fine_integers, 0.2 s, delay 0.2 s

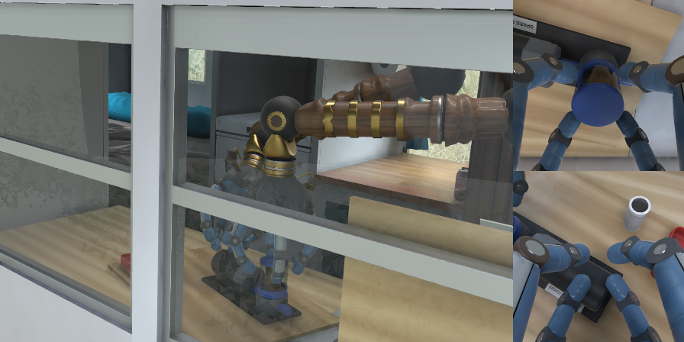R 770 -244 106, 66 30 -69, -16 -84 -51, 33, tips 0 -27 179, 27 0 179, 0 26 179, -27 0 179. L 777 -73 107, 0 0 -100, -81 59 0, 67, tips 0 43 179, 44 0 178, 0 -44 179, -44 0 179. Base. Camera 1548 743 538, -64 -73 -22, -76 65 5
76982,-24393,10585,-24982,4572,-8855,3350,0,-2670,17911,2681,3,17860,0,2640,17851,-2681,0,17861,77738,-7296,10657,14263,-27955,45,6749,0,4342,17882,4379,-41,17848,-15,-4367,17853,-4363,-13,17886,0,0,0

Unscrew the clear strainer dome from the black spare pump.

76847,-24366,10085,-25058,4558,-8810,3318,0,-2629,17856,2714,2,17875,0,2674,17866,-4832,816,18452,77730,-7217,10611,15115,-27571,-23,5019,0,3142,17882,3279,-41,17848,-15,-3267,17853,-3160,-13,17886,-15,4,-2
